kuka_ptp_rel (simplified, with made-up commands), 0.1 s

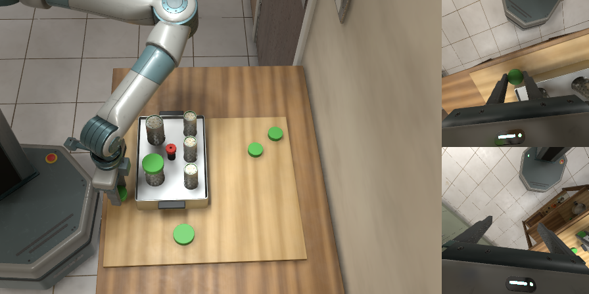R joints 110 58 -88 129 -70 98 -108, 441 -281 321, 0 0 -100, 0 100 0, 128. L joints 89 39 -103 113 -97 78 -64, 546 173 86, 1 0 -100, -64 76 -1, 42. Torso joints 742. Base. Camera 1124 -74 1252, -37 39 -85, 68 73 4

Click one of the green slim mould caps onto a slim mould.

R: PTP_REL {A1 0.03, A2 0.00, A3 -0.10, A4 0.02, A5 -0.04, A6 -0.07, A7 -0.01}
L: PTP_REL {A1 1.71, A2 1.31, A3 0.87, A4 0.30, A5 1.94, A6 1.36, A7 -1.29}
L: GRIP(32.1)
